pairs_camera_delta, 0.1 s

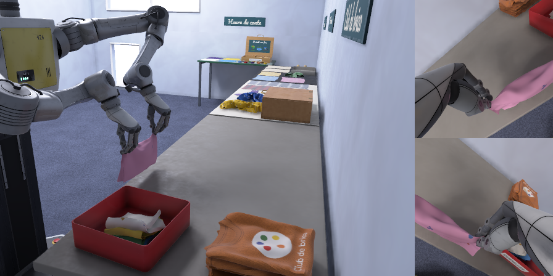R -280 36 1151, -20 91 38, 93 30 -23, 0, tips 17 44 134, 26 54 136, 6 55 135, -12 52 131. L -209 -31 1351, -20 91 37, -93 -29 23, 0, tips 17 -44 134, 26 -55 136, 6 -53 135, -11 -51 132. Base. Camera 586, 3 -94 -33

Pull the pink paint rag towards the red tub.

R: position x=-15 y=+3 z=+8 rotation rx=+0.6 ry=-0.4 rz=+1.3 grip=+1 thumb thumb_x=+4 thumb_y=+32 thumb_z=-16 index index_x=-7 index_y=-20 index_z=-9 middle middle_x=-1 middle_y=-9 middle_z=-5 ring ring_x=+0 ring_y=+0 ring_z=+0 | L: position x=-15 y=+4 z=+8 rotation rx=+0.5 ry=-0.4 rz=+1.3 thumb thumb_x=+4 thumb_y=-32 thumb_z=-15 index index_x=-7 index_y=+20 index_z=-9 middle middle_x=-1 middle_y=+9 middle_z=-5 ring ring_x=+0 ring_y=+0 ring_z=+0
